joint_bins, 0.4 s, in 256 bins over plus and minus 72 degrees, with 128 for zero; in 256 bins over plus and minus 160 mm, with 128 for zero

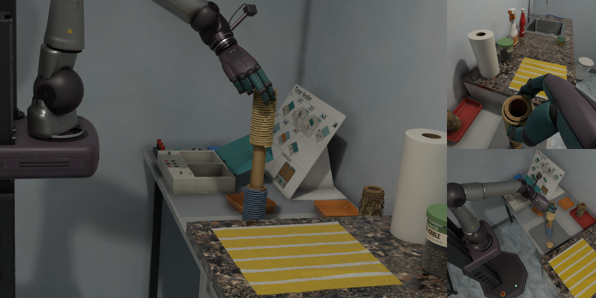R joints 34 7 40 113 117 -50 -38, 534 -91 397, 55 2 -83, 4 -100 0, 50, tips 15 14 124, 24 79 125, 6 78 125, -10 43 56, -22 42 51. Torso joints 724. Base. Camera -32 -1716 788, 27 92 -30, 96 -26 8

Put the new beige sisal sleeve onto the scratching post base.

120 145 123 137 100 129 160 94 128 128 128 127 127 127 129 129 127 128 128 128 128 128 128 128 128 128 128
